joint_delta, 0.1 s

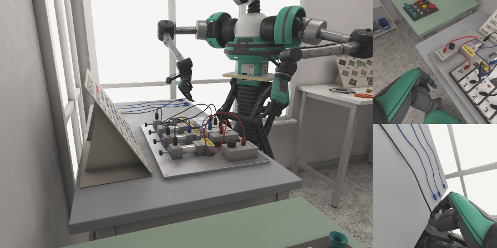R joints 95 41 -121 109 -77 97 -16, 281 -191 73, -42 23 -88, -33 -94 -9, 1, tips 16 36 125, 15 60 127, 6 44 66, -10 40 59, -21 40 53. L joints 14 78 -26 120 64 -63 97, 424 289 119, 2 -59 -81, -61 -65 46, 14, tips 15 -26 125, 15 -68 125, 6 -44 74, -10 -40 66, -22 -39 60. Torso joints 350. Base. Camera 1266 700 365, -70 -65 -31, -68 73 0

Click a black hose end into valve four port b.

R531428523544433487579499t503513496i502490497m500500498r500501499l500501499 L500500500500500500501499t500500500i500500500m500500500r500500500l500500500 B500500500
